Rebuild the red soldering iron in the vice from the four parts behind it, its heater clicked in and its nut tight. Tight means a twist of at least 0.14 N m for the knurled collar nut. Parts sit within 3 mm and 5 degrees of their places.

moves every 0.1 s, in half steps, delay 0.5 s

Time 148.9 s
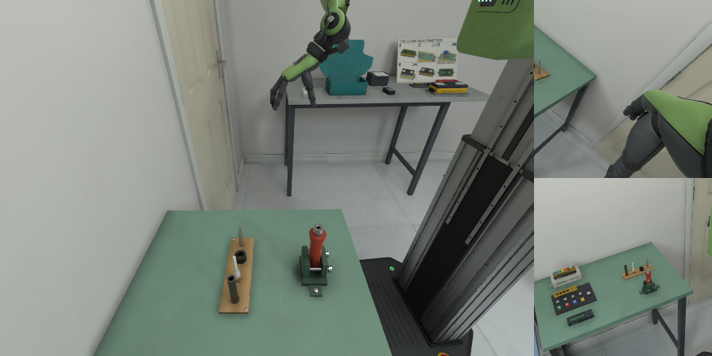C535 R516557434500600500400500491096t515488623i521606624m504606625r487607622e544445473

hold
B498500504
B495500515
B489500530
R500498498 B484499544
R501498496 B479499556
B476499565
B473498572
B472498576
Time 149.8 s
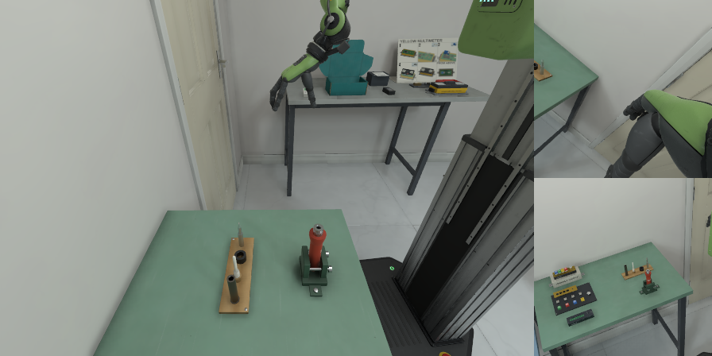C535 R516557430500600500401500487096t515488623i521606624m504606625r487607622e542445470

B472498575
B473498571
B476498566
B479499556
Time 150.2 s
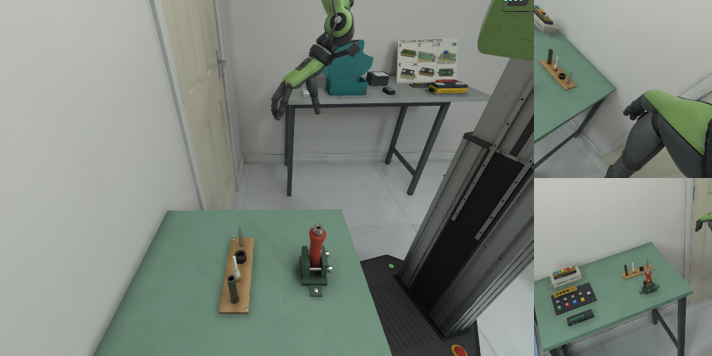C535 R518557411500600500405500469096t515488623i521606624m504606625r487607622e536445455

B483499543
B488499531
B494500517
R499500502
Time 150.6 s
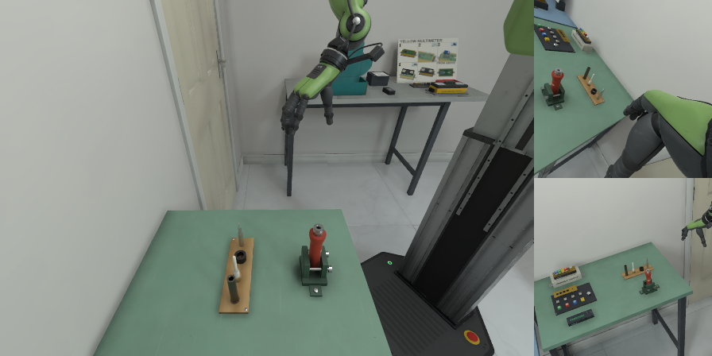C535 R524557390500600500413500450096t515488623i521606624m504606625r487607622e533445437

hold
hold
hold
hold
